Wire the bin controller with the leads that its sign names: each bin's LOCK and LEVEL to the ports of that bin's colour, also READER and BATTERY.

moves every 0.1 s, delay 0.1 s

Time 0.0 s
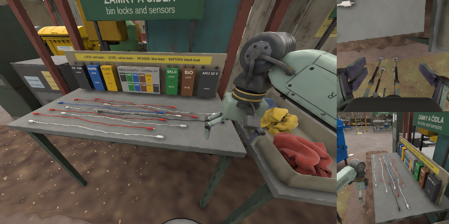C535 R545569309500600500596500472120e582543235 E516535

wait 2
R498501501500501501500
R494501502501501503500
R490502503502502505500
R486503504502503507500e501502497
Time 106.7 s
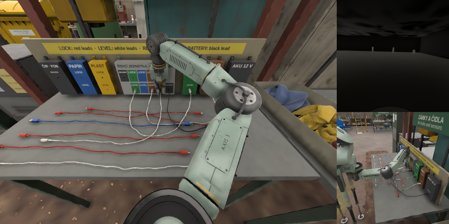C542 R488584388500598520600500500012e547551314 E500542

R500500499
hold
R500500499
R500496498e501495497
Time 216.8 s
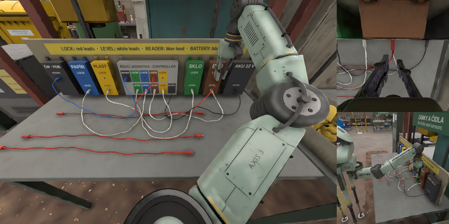C542 R562557378501600508600499498021e562540294 E500542

R494498490500517501500
R493500492500519501500
R493500493500519500500
R493500493500519500500e501495494
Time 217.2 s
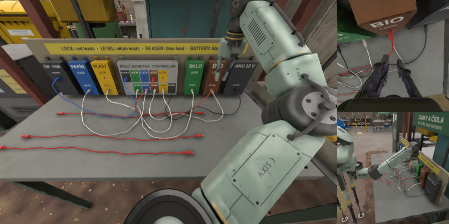C542 R560556373502600508596500473021e564539289 E500542

R494500493499519501500e501495493
R494501493499518501500e501496495
R493501493500518500500
R493500493500519500500
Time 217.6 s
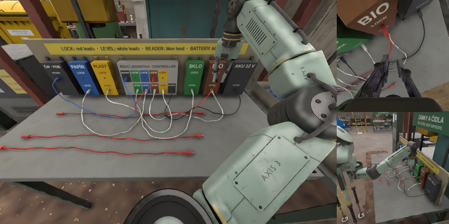C542 R557556369504600506585500447021e565537287 E500542

R494499492500519500500
R494500492500519500500
R493501493500518500500
R493501493500519501500e499493495
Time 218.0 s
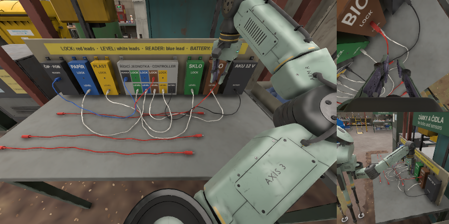C542 R554556366506600505566500425021e566536284 E500542

R494500493500519501500
R494500492500519500500
R493500492500518500500
R493500493500518500500
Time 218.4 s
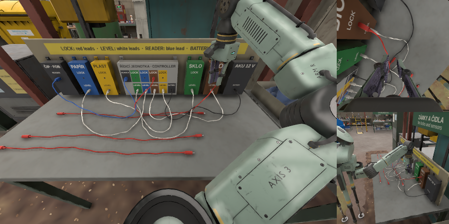C542 R551556363507600503542500409021e565533282 E500542

R493500493500519501500
R494501493500519501500e498493494
R494501493500518500500e498491493
R493501493500518500500e499494495
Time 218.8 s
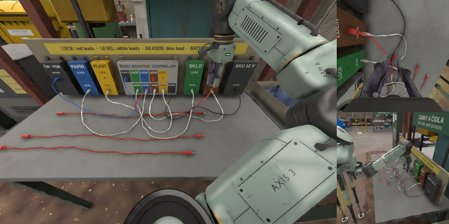C542 R548556360507600501515500401021e565531279 E500542

R494505493500517500500e503503498
R496515494500513500500e509514501
R497525497500508501500
R499535499500504501500
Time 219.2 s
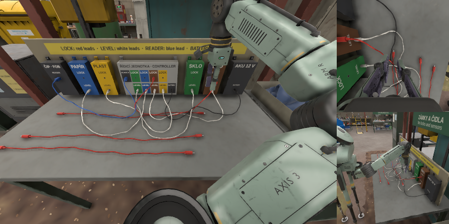C542 R545560357508600500490500400021e567532278 E500542

R500541500
R500539500e510516497
R500531500500500500500
R500519500
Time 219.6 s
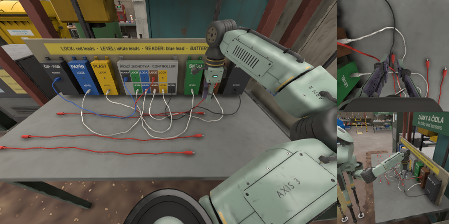C542 R545576357507600499487500401021e572540276 E500542

R500509500
R500504500
R500501500
hold
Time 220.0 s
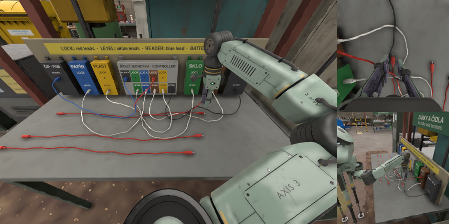C542 R545582357507600499487500401021e573543276 E500542

hold
hold
R497500495
R494502491
R492506489
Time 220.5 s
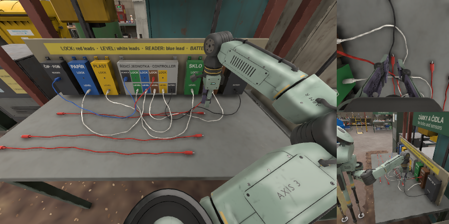C542 R544582356507600499487500401021e573543276 E500542

R491511489
R492516493
R495520498499500501500e503507500
R497519504e502506502
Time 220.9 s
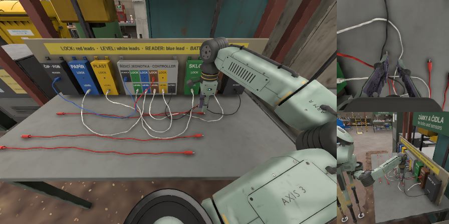C542 R541586352508600500487501401021e575545273 E500542

R498514507
R497508510
R496504511
R496503509
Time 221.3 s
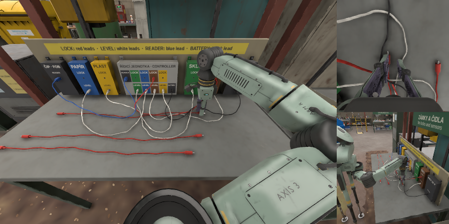C542 R539593355507600499487499401021e575547276 E500542

R497504506
R498507503
R499508501
R499507500
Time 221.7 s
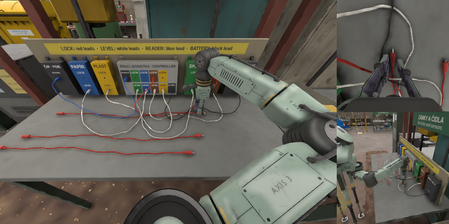C542 R538595358507600499487499401021e574548279 E500542

R500505500
R500503500
hold
R500501500500500500479
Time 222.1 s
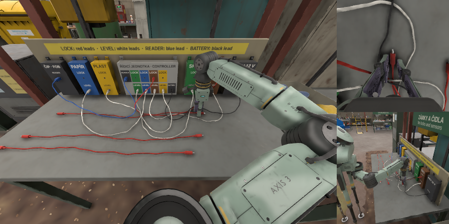C542 R538597358507600499487500401021e575549279 E500542

hold
hold
hold
hold
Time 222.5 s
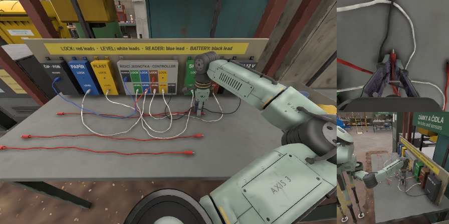C542 R538597358507600499487500401012e575549279 E500542

hold
hold
hold
R500496499
R500489497500499500500
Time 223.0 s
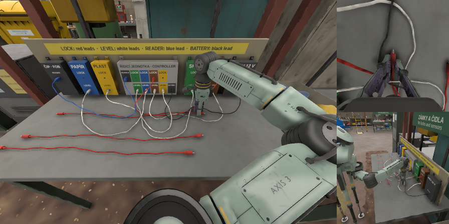C542 R538597357507600499487500401011e575549279 E500542

R500479493500495500500
R500471490500492500500e498486492
R500465490500487500500
R500464490500484500500
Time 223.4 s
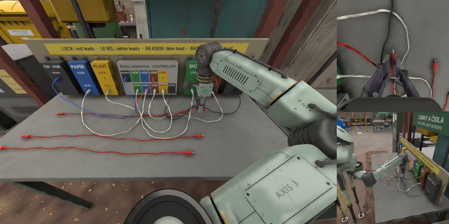C542 R538587354507600500496500400011e574546276 E500542

R500468494500483500500
R500474499499482500500
R499479504499481500500
R499484507500482500500e495496506
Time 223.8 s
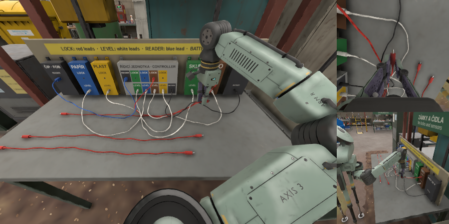C542 R538573352506600501523500403011e573542276 E500542

R498485507500482499500
R498485508500482499500
R498485508500482500500
R499485508500482500500
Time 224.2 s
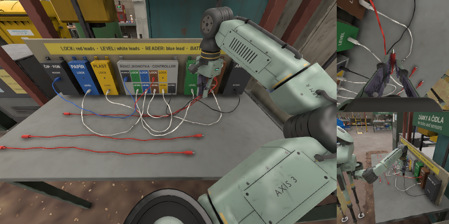C542 R537566356506600503549500413011e571541279 E500542

R499485508500482500500
R498487508500482500500
R498491510500482500500e494498508
R498494512500482500500
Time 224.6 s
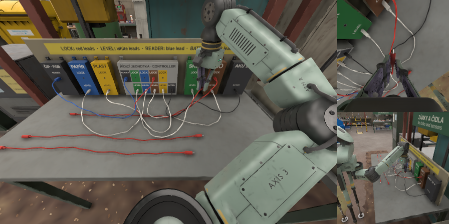C542 R536560359505600504571500430011e569541284 E500542

R498498513500482500500
R497500513501482500500
R498501514501482500500
R498501514500482500500e494497507
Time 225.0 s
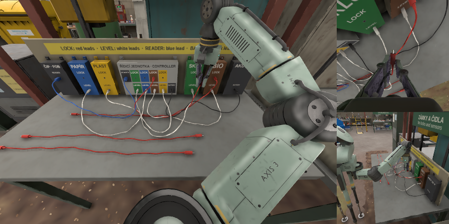C542 R536559365503600506588500452011e566542289 E500542

R498502514500482500500e492490505
R497500513500482500500e493495506
R497500514501482500500e494502509
R498502515501482500500e494504511
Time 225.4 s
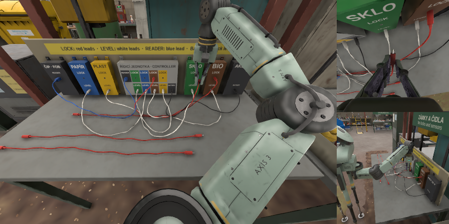C542 R535560371501600506598500478011e563540292 E500542

R498505515500485500500
R498507516500488500500
R499509518500492499500
R500510518501496499500
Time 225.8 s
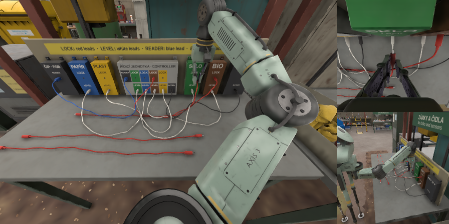C542 R534562378500600506600500499011e560542298 E500542

R500508514
R500503509
R499500505
R500500502500500500500
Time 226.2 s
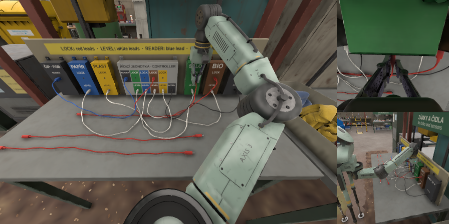C542 R534565384500600507600500501011e557544302 E500542

hold
hold
hold
R500499502
R500499504
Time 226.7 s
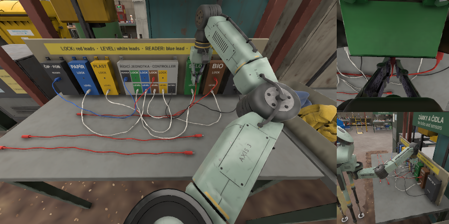C542 R534565384500600507600500501011e557544302 E500542

R499500505
R499500506
R500500506501500500500
R500500506
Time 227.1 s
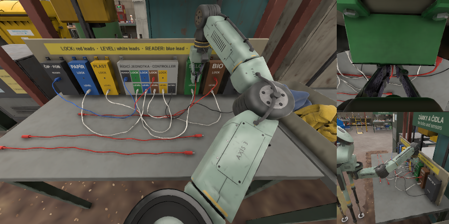C542 R534565386500600506600500501011e555544304 E500542

R500500507502500500500
R500500507
R500500508
R500500510
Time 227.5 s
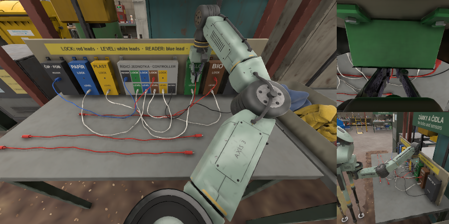C542 R534565388500600506600500502011e554544306 E500542

hold
hold
R500500507
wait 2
R500500503
R501500500501500500510e503497495
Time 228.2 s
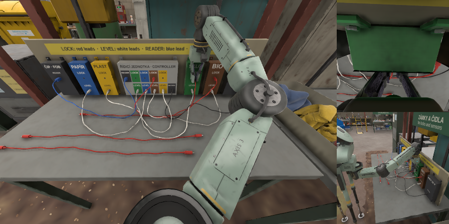C542 R534565388500600506600500502011e553544307 E500542

R501499499500500500509
hold
R500500499
hold
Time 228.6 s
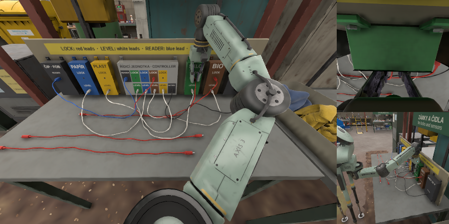C542 R534565388500600506600500501021e554543305 E500542

R500497498
R500492494
R498485485
R495481477500499500500
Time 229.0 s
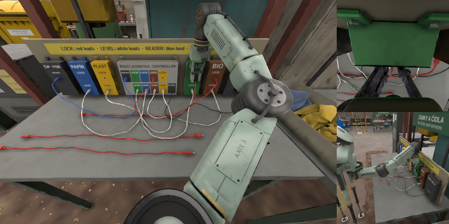C542 R534563386500600506600500501021e554543304 E500542

R484483474500495500500
R471488477500491501500e504493491
R458494483500488501500e497495500
R448498489500485500500e489498509
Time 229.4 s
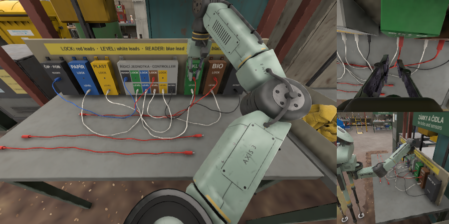C542 R527556377499600507600500508021e557540299 E500542

R444500492499484500500e484499515
R446501493499484500500e482499516
R445500492500484501500e480499517
R446500492500484501500e478499517
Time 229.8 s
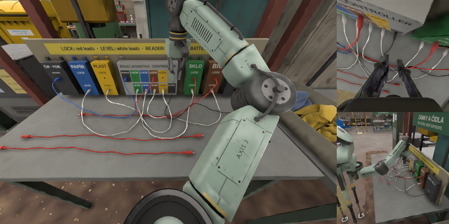C542 R504556373498600506595500531021e551539305 E500542

R444500493500484500500e475498518
R444500493500484500500e472498518
R446500492500484501500e471498517
R446501492500484501500e468499517
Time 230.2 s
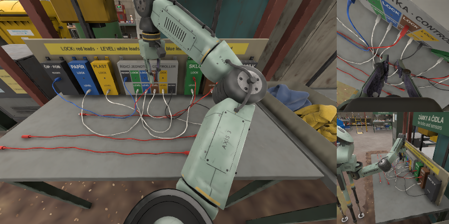C542 R479556370497600506585499553021e540538313 E500542

R447501493500484500500e466498515
R446500493500484500500e463498514
R446499492500484501500e462499513
R447500492500485501500e461499511
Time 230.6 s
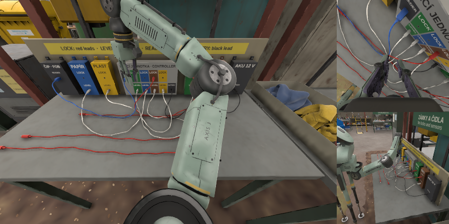C542 R455556367496600505569500573021e524537320 E500542

R445501492500484501500e458499509
R446500493501484500500
R446500493501484500500
R445500492500485501500
